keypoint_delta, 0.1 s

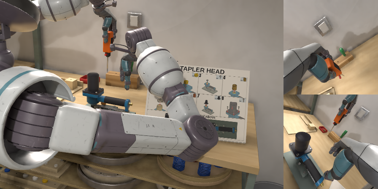R -45 430 1242, -3 100 4, -15 -4 99, 75, tips 22 10 153, 34 106 155, 9 106 154. L -158 297 1523, -2 100 -3, -33 -4 -94, 35, tips 23 -30 153, 33 -85 155, 9 -86 154. Base. Camera 594, 2 37 93, 100 -6 0

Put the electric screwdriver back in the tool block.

R500500500501500495500499504t500501500i500500500m500500500 L513506550508501517493499490t504455482i497524492m499521491 B500500500
